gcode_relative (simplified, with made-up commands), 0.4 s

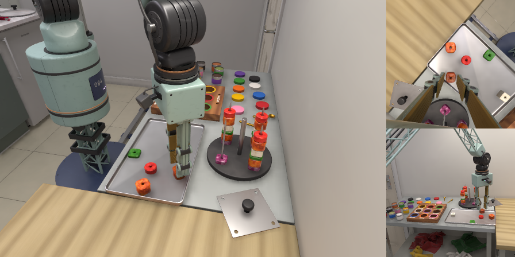R 652 -527 917, 0 0 -100, -54 84 0, 42. Camera 768 -981 1365, -14 79 -59, 98 18 1

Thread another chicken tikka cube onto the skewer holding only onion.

G91 G1 X-0.1 Y-0.1 Z-12.5 A0.0 B0.0 C-0.3 S42.3
